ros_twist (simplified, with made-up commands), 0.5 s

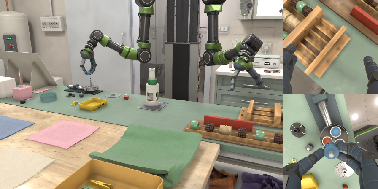R 348 -526 142, 4 -3 -100, -93 36 -5, 22, tips 0 -20 145, 12 19 146, -12 19 146. L 486 433 143, 44 24 -87, 47 -88 0, 126, tips 0 75 145, 12 -74 147, -12 -74 147. Base. Camera 1768 370 465, -90 -33 -28, -34 94 -2

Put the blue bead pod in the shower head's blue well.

right_twist: {linear: {x: -0.018, y: -0.011, z: -0.117}, angular: {x: 0.05, y: 0.04, z: -0.07}}
right_gripper: {position: 0.007}
right_thumb: {thumb_x: 0.000, thumb_y: 0.000, thumb_z: 0.000}
right_index: {index_x: 0.000, index_y: 0.000, index_z: 0.000}
right_middle: {middle_x: 0.000, middle_y: 0.000, middle_z: 0.000}
left_twist: {linear: {x: 0.000, y: -0.001, z: 0.000}, angular: {x: 0.00, y: 0.00, z: 0.00}}
left_gripper: {position: 0.126}
left_thumb: {thumb_x: 0.000, thumb_y: 0.000, thumb_z: 0.000}
left_index: {index_x: 0.000, index_y: 0.000, index_z: 0.000}
left_middle: {middle_x: 0.000, middle_y: 0.000, middle_z: 0.000}
cmd_vel: {linear: {x: 0.000, y: 0.000}, angular: {z: 0.000}}
